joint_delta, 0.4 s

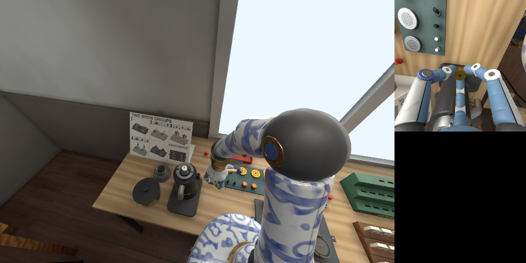R joints -29 16 0 133 -1 30 -129, 344 158 179, 1 0 -100, -94 35 -1, 18, tips 0 -17 146, 15 8 146, -15 9 145. Torso joints 579. Base. Camera 19 170 845, 68 16 -71, 23 -97 0

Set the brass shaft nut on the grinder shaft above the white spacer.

R477454575383484667394485t500513494i483490490m516491491 B500500500
